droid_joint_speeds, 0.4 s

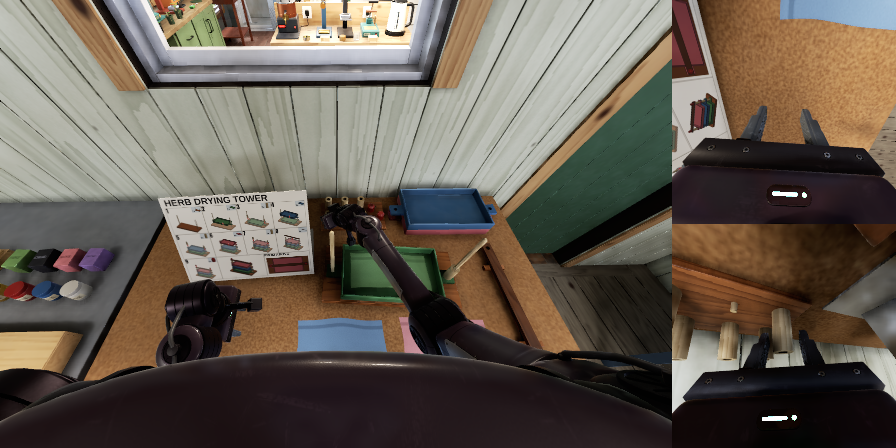R joints 24 -4 -24 59 -14 -38 6, 652 29 56, 58 37 -72, -53 85 0, 42. L joints -42 -2 3 141 8 -95 78, 257 251 131, 6 0 -100, -100 0 -6, 48. Torso joints 841. Base. Head 0 54. Camera 127 1 742, 58 0 -82, 0 -100 0

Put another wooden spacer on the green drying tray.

[0.04, -0.02, -0.01, -0.09, 0.02, 0.04, -0.01, 0.62, 0.00, 0.00, 0.00, 0.00, 0.00, 0.00, 0.00, 0.56, 0.000, 0.000, 0.000, 0.000, 0.00, 0.00]
